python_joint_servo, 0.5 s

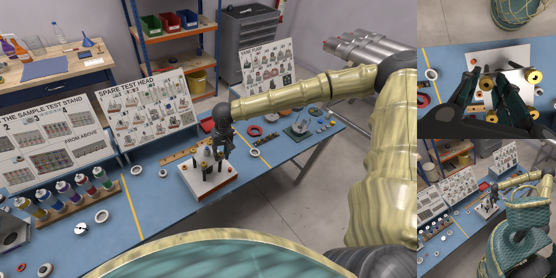R joints 101 52 57 119 -96 -66 -105, 619 -224 210, 0 -1 -100, 14 99 0, 34. Torso joints 848. Head -16 48. Camera 126 -23 894, 64 -19 -74, -28 -96 0
arm.servo_j([1.760, 0.900, 1.002, 2.083, -1.683, -1.152, -1.830])
arm.gripper.move(0.034)
torso.move(0.848)
head.move(-0.284, 0.837)

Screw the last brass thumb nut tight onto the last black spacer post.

arm.servo_j([1.761, 0.902, 1.001, 2.083, -1.683, -1.151, -1.831])
arm.gripper.move(0.013)
